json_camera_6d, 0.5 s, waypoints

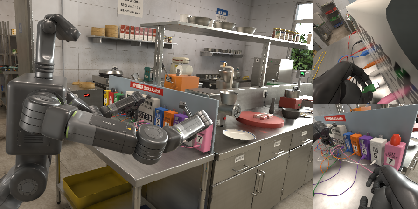R 88 159 1142, -65 62 44, 45 -16 88, 14, tips 17 27 106, 17 67 108, 6 43 74, -10 40 66, -22 39 59. L -155 106 1699, 9 91 39, 62 26 -74, 11, tips 15 -33 124, 24 -58 126, 6 -59 125, -10 -43 56, -22 -42 51. Base. Camera 526, 6 -98 -21
{"right": {"position": [0.088, 0.159, 1.142], "rotation": [-0.620, -0.765, 0.176, 0.446, -0.158, 0.881], "gripper": 0.014, "thumb": [0.017, 0.027, 0.106], "index": [0.017, 0.067, 0.108], "middle": [0.006, 0.043, 0.074], "ring": [-0.010, 0.040, 0.066], "little": [-0.022, 0.039, 0.059]}, "left": {"position": [-0.155, 0.106, 1.699], "rotation": [0.780, -0.310, 0.544, 0.620, 0.259, -0.741], "gripper": 0.011, "thumb": [0.015, -0.033, 0.124], "index": [0.024, -0.058, 0.126], "middle": [0.006, -0.059, 0.125], "ring": [-0.010, -0.043, 0.056], "little": [-0.022, -0.042, 0.051]}, "base": [0.000, 0.000, 0.000]}

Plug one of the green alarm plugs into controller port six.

{"right": {"position": [0.088, 0.159, 1.142], "rotation": [-0.619, -0.765, 0.176, 0.446, -0.158, 0.881], "gripper": 0.013, "thumb": [0.017, 0.026, 0.106], "index": [0.017, 0.067, 0.108], "middle": [0.006, 0.043, 0.074], "ring": [-0.010, 0.040, 0.065], "little": [-0.021, 0.039, 0.059]}, "left": {"position": [-0.140, 0.104, 1.711], "rotation": [0.769, -0.312, 0.557, 0.633, 0.257, -0.730], "gripper": 0.000, "thumb": [0.017, -0.048, 0.119], "index": [0.023, -0.051, 0.123], "middle": [0.006, -0.052, 0.122], "ring": [-0.010, -0.043, 0.056], "little": [-0.021, -0.041, 0.051]}, "base": [0.000, 0.000, 0.000]}
